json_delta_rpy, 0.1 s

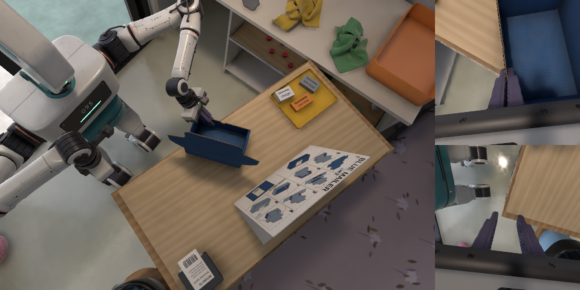R 338 -120 229, 0 0 -100, 98 -18 0, 40. L 471 275 54, 48 17 -86, 31 -95 -1, 3. Base. Camera 698 -98 1113, -13 27 -95, 82 57 5

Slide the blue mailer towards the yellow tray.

{"left": {"position": {"x": 3.4, "y": 1.0, "z": 0.3}, "rotation": {"roll": 0.0, "pitch": 0.0, "yaw": 7.7}, "grip": 0.00}}
